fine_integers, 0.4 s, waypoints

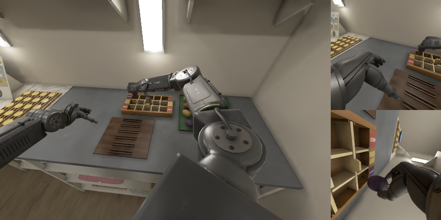R 684 -506 963, 58 -56 -59, 69 72 0, 20, tips 12 16 104, 12 60 105, 5 38 53, -9 36 47, -18 35 43. L 615 -185 1032, -19 -58 -80, -97 22 7, 81, tips 13 10 103, 18 -89 104, 3 -90 105, -11 -90 102, -24 -88 86. Base. Head -54 45. Camera 103 -69 1472, 41 -57 -71, -81 -59 0
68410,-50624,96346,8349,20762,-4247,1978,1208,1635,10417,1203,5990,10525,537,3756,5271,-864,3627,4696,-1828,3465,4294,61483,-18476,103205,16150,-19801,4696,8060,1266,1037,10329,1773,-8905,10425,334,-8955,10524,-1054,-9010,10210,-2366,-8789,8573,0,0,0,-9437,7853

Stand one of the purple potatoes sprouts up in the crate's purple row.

68469,-50466,92507,8408,20862,-4160,517,1323,3534,9939,1494,4103,10014,537,3759,5263,-911,3583,4638,-1762,3383,4361,61487,-18463,103205,16154,-19802,4698,8060,1266,1034,10330,1773,-8905,10425,334,-8955,10524,-1053,-9010,10210,-2366,-8789,8573,-16,-18,5,-9431,7853
